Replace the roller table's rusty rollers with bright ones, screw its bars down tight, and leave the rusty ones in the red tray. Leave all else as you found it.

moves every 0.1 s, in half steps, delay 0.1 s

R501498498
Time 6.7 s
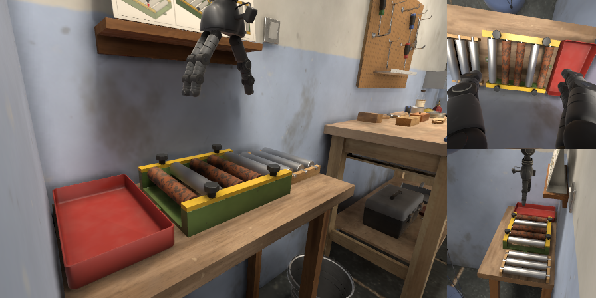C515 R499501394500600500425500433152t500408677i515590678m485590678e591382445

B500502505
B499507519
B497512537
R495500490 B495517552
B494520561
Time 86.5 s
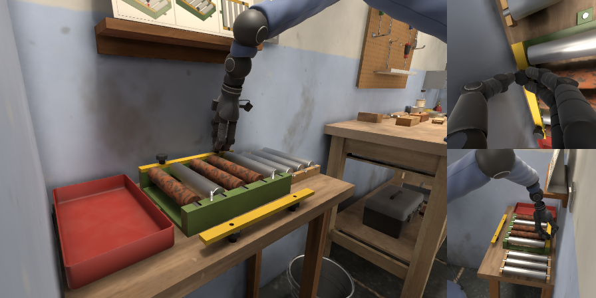C515 R496548442478594527530533410016t500479674i515517676m485517675e601414458

R498506493501500498500t500509497i500495498m500496499e492514506
R498506493500502500500t500496502i500499500m500500499e497522516
R501496492t500495502i500501500m500502500e503528522
R504484489500498500500t500498501i500500499m500500499e508518520
R511476479494510500500t500498500i500501499m500501500
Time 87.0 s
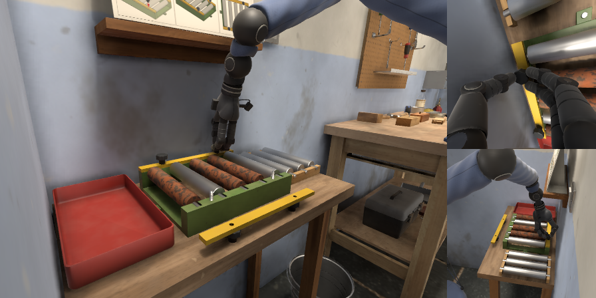C515 R496547441478594528529533410020t500476675i515518676m485518674e601417460

R517470463486528504500t500495500i500506500m500505500
R522478453477550507500t500493501i500511502m500510503
R525490445470566509500t500494501i500510502m500510503e510522520
R526500441466576506500t500496501i500507502m500508503e505528523
R526500437467580504500i500504501e502532524
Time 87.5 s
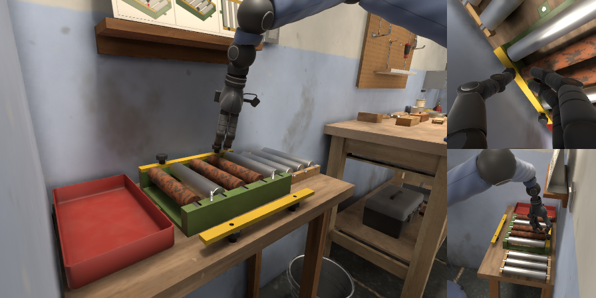C515 R501543430482597518489516402036t500469676i515528677m485527677e604420464

R526500437468582500500m500503501e501536523
R526502437469580498500t500499500i500502500e502538524
R521514446473570497500e498542525
R517530457479554495500e492544523
R511546474487532496500
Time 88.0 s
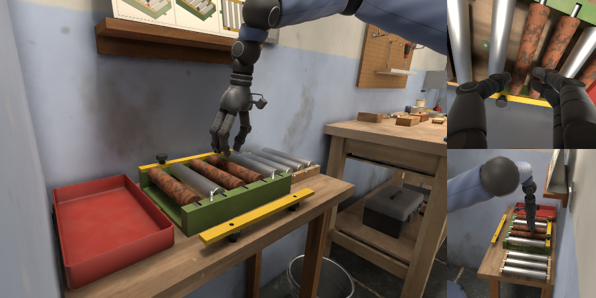C515 R507545415488599502428493431041t500468676i515531678m485531678e604428469

R504554487494512498500
R501548496
R501536498t500501500i500499500m500498500
R501518498t500509500i500490500m500490500
R501508496t500504499i500498499m500497499
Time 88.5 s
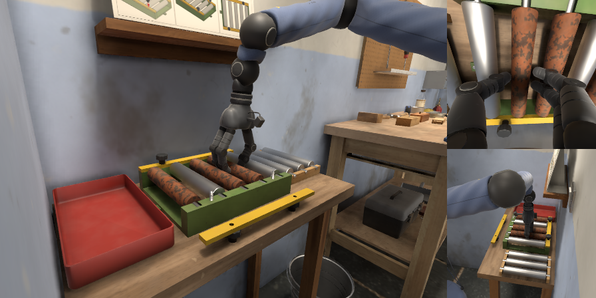C515 R508557413490599499422491438037t500469676i515528678m485528678e601436472

Rt500512496i500493498m500491497
Rt500522491i500485495m500484494
Rt500527489i500481494m500480493
hold
Rt500527490i500479494m500478493
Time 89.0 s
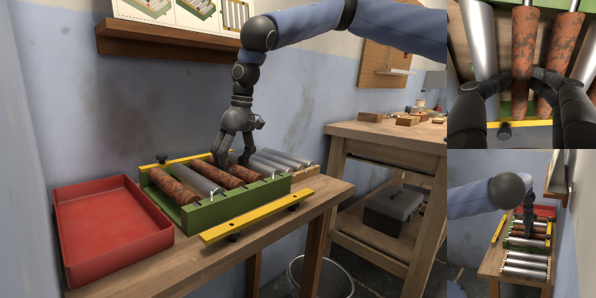C515 R508558413490599498422491438033t500471675i515527677m485527677e602436472

Ri500479493
R501498496499500497500
R501492496497500497500
R501486496494500494500e503496499
R501478496492500493500
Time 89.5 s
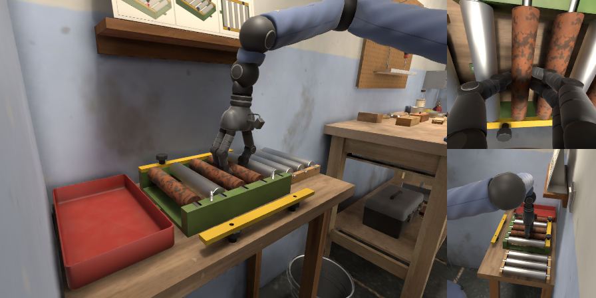C515 R508557413492600496422491438033t500471676i515527677m485527678e602436472

R501474496491500490500
R501474496489500490500
R503478492492500493500
R505486491
R511492485498500499500
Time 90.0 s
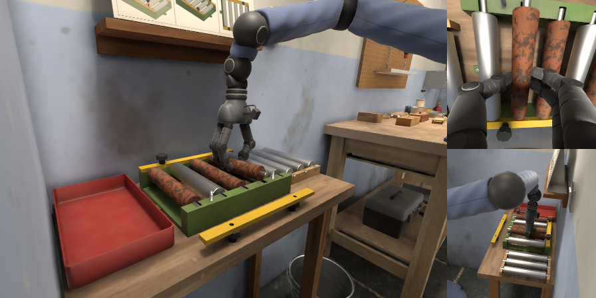C515 R508553412498599488421491439033t500471676i515527677m485527678e602436472

R515492482
R515474482502500501500
R510452482503500503500
R483442469504500506500e492470480
R449446451504500508500e465470465
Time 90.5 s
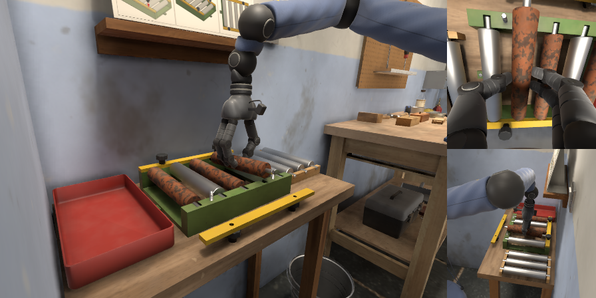C515 R510546407496599489421490439033t500471676i515527677m485527678e603432471

R419464434501500509500e439484456
R404482429499500510500e427502454
R400494428499500510500e423510453
R400496428496500511500e424514451
R400494426496500511500e426516450
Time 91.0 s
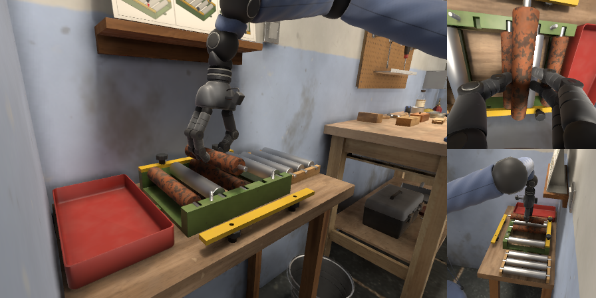C515 R487542392489599489422485439033t500471676i515527677m485527678e584430457

R400494428496502511500e427520448
R399494425496502511500e428522444
R399494425496500511500e431522443
R400496426496500511500e432522439
R400494428496500511500e436522438
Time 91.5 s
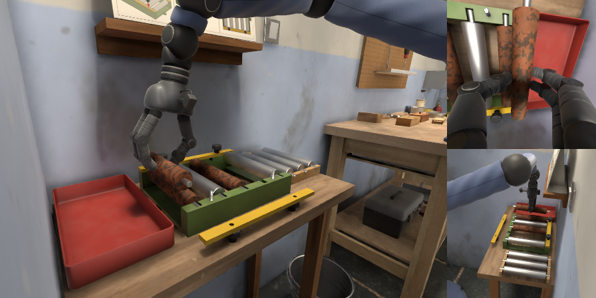C515 R460542373482597486423477440033t500471676i515527677m485527678e564434441

R401494431498500512500e438526435
R404498434498502512500e442528436
R419512447496502511500e453532452
R439526467496500511500e465538473
R465534486499500510500e477540492
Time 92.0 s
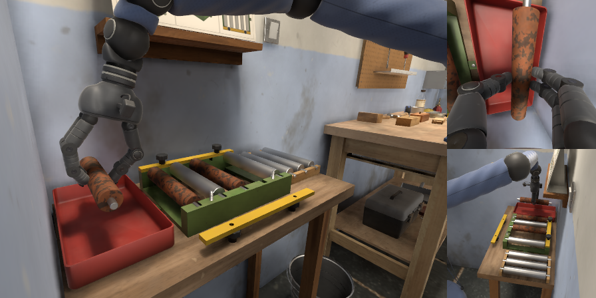C515 R435544357474595484425469441033t500471676i515527677m485527678e550441426

R484528499e490532505
R497516503e497520509
Re500510506
R501496498499500502500
R501494498
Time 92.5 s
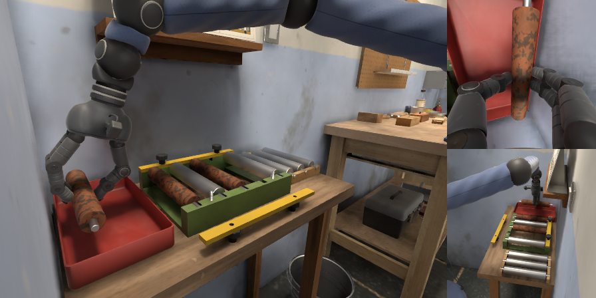C515 R432550356471594483426466441033t500471676i515527677m485527678e549445427

hold
hold
hold
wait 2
R502514501
R502534501
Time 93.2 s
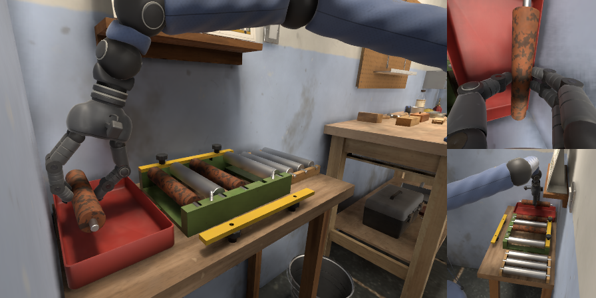C515 R432551356470594483426466441033t500471676i515527677m485527678e549446427

R502550501e489534502
R501548498e489530501
R501538496e489528501
R501526496t500520493i500484495m500484495e493522502
R503512499t500507498i500494499m500494499
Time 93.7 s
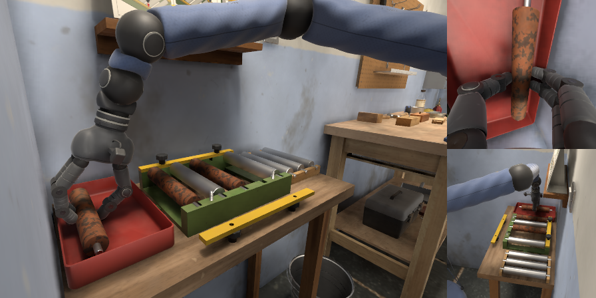C515 R432564356470594483426466442033t500471676i515527677m485527678e547452428

Rt500499500i500501500m500501500
R501500498t500498500i500502500m500502500
Rt500497500i500503500m500503500
hold
Rt500497500
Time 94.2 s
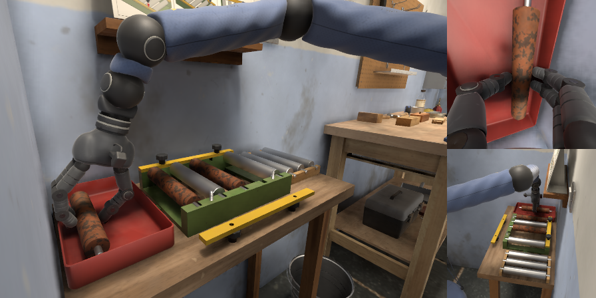C515 R432564357470594483426466442039t500469676i515530678m485530678e547453428

hold
Rt500497500
Rt500497501
Rt500496501
hold
hold
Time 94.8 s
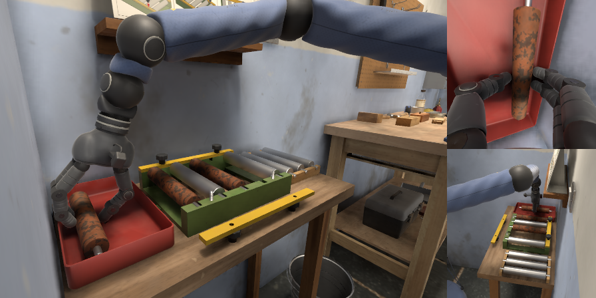C515 R432564357470594483426466442040t500468675i515531678m485531678e547453428

Rt500496501
R504488499
R511468504
R521440511t500499500m500502499
R532414517t500501500i500501500e533452522
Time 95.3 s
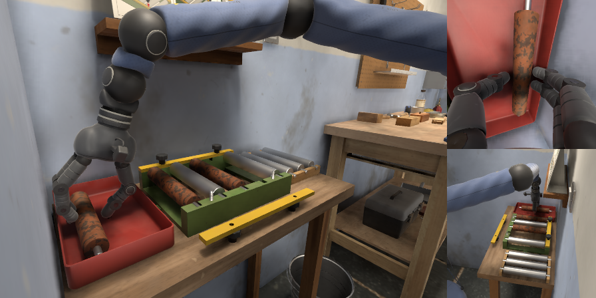C515 R434558358470594483426466442044t500465676i515531678m485531678e550449430

R547414529501500498500i500499500m500499500e543444529
R569434545504500493500t500504499i500497499m500496499e550450538
R585464561508500490500t500501500i500499500m500499500e554462548
R591484567508500490500t500506499i500496499m500497499e553472550
R592496571508500488500t500500501i500502501m500502501e553478550
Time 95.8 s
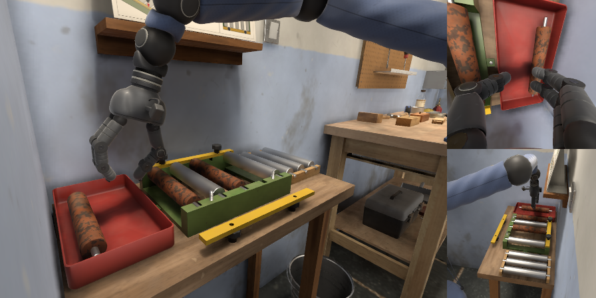C515 R455543373474596487425472440037t500469676i515528677m485529677e564436442

R594498570508500488500e552480545
R594500570509500486500e555480544
R594498570509500486500e555480542
R596498571509500486500e556482540
R596498571508500488500e559482539
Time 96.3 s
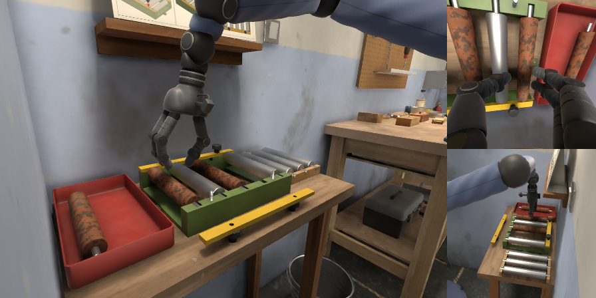C515 R478543390483598494423483439041t500467677i515531678m485531678e581430454

R588508566508500488500
R574524557508500490500
R550542538507500492500
R524556517e494526511
R506554500e482528502
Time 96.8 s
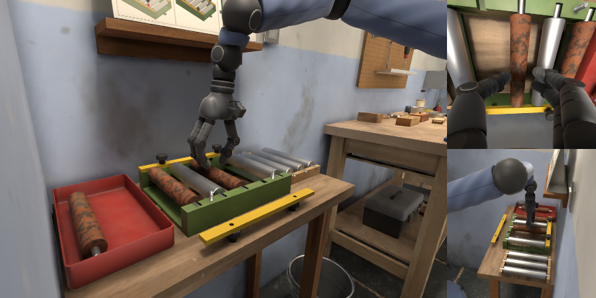C515 R495552403489599498422491438041t500467677i515531678m485531678e589431462

R501538496e484524503
R503522499t500509500i500491500m500491500
R501510498t500503499i500497499m500497499
R501506498t500511496i500492497m500491497
Rt500521492i500485495m500485495
